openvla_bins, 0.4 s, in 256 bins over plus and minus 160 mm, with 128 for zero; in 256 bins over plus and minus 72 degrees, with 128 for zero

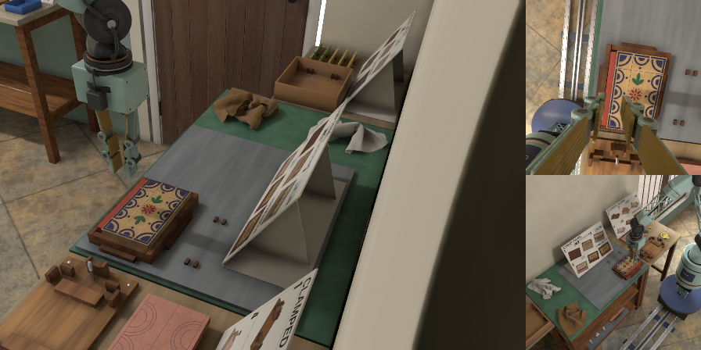R -314 -27 1055, -7 78 62, 93 27 -23, 28. Base. Camera 1645, 7 -79 -61

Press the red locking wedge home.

140 117 114 128 128 128 139 128 128 128
